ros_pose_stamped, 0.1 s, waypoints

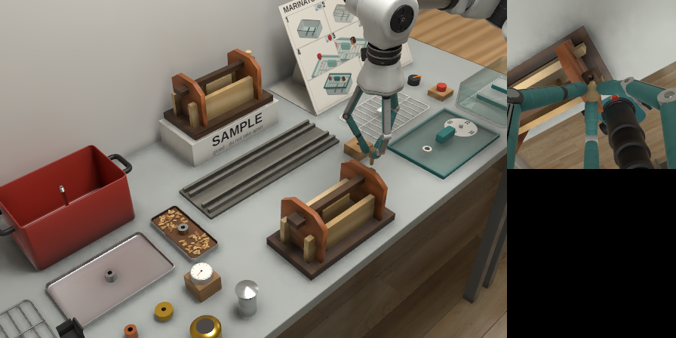R 409 -173 167, -1 0 -100, -96 -27 1, 12, tips 0 -11 200, 11 7 199, -11 6 200. Base. Camera 64 688 865, 46 -62 -63, -82 -58 -3
pose: {position: {x: 0.4094, y: -0.1735, z: 0.1673}, orientation: {x: 0.798, y: -0.603, z: -0.003, w: 0.004}}
gripper: {position: 0.0119}
thumb: {thumb_x: 0.0000, thumb_y: -0.0114, thumb_z: 0.1999}
index: {index_x: 0.0112, index_y: 0.0065, index_z: 0.1992}
middle: {middle_x: -0.0111, middle_y: 0.0064, middle_z: 0.1997}
base: {forward: 0.0000, left: 0.0000, turn_left: 0.000}

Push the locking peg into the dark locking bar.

pose: {position: {x: 0.4106, y: -0.1731, z: 0.1593}, orientation: {x: 0.798, y: -0.602, z: -0.002, w: 0.003}}
gripper: {position: 0.0000}
thumb: {thumb_x: 0.0000, thumb_y: -0.0069, thumb_z: 0.1985}
index: {index_x: 0.0058, index_y: 0.0039, index_z: 0.1977}
middle: {middle_x: -0.0046, middle_y: 0.0026, middle_z: 0.1975}
base: {forward: 0.0000, left: 0.0002, turn_left: 0.000}
